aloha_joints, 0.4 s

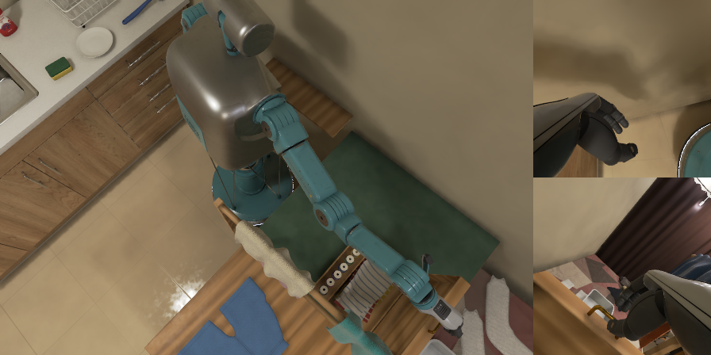R joints -5 70 92 50 18 -67 -7, 105 -935 1123, 6 -27 -96, 21 -94 27, 25, tips 15 27 124, 21 67 125, 4 67 125. L joints 2 33 -66 65 -11 -39 118, 163 293 513, -26 -21 -94, -72 -60 34, 30, tips 15 -24 124, 21 -69 125, 4 -69 125. Torso joints 346. Base. Camera -235 -697 2226, 15 32 -94, 83 -56 -6
[0.032, 0.585, -1.159, 1.126, -0.192, -0.676, 2.066, 0.31, 0.015, -0.024, 0.124, 0.021, -0.069, 0.125, 0.004, -0.069, 0.125, -0.092, 1.215, 1.598, 0.877, 0.311, -1.171, -0.131, 0.26, 0.015, 0.027, 0.124, 0.021, 0.067, 0.125, 0.004, 0.067, 0.125, 0.346, 0.000, 0.000, 0.000]

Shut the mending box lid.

[0.032, 0.585, -1.159, 1.126, -0.192, -0.676, 2.065, 0.31, 0.015, -0.024, 0.124, 0.021, -0.069, 0.125, 0.004, -0.069, 0.125, -0.084, 1.203, 1.583, 0.853, 0.316, -1.134, -0.134, 0.21, 0.015, 0.029, 0.124, 0.021, 0.065, 0.125, 0.004, 0.066, 0.125, 0.346, 0.000, 0.000, 0.000]
